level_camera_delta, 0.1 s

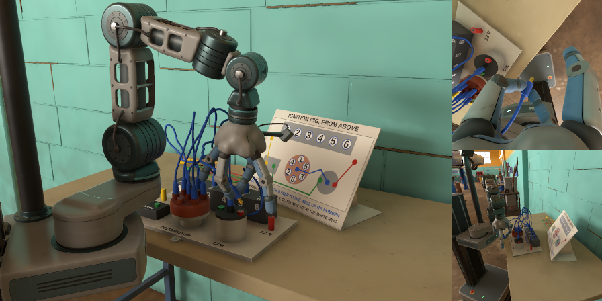R 13 341 899, -10 99 9, -67 0 -74, 9, tips 0 -14 155, 98 0 155, 0 14 157, -98 0 156. Base. Camera 529, -1 27 96, 100 2 0

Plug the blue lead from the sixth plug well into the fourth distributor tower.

R510500515501497500491t500517490i501500500m500473482r500500500 B489500485
